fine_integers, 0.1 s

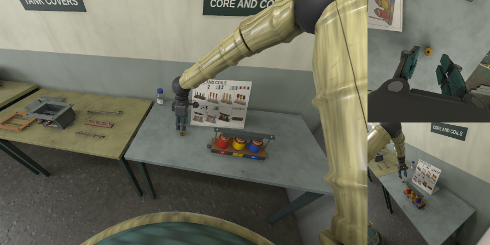R 696 126 91, -1 0 -100, -100 1 1, 50. Base. Camera 132 15 642, 72 13 -68, 18 -98 0
69603,12644,9083,22055,-22263,-57,5021,0,0,0

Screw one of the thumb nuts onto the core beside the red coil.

69699,12851,7027,22115,-22319,-47,5021,4,0,0
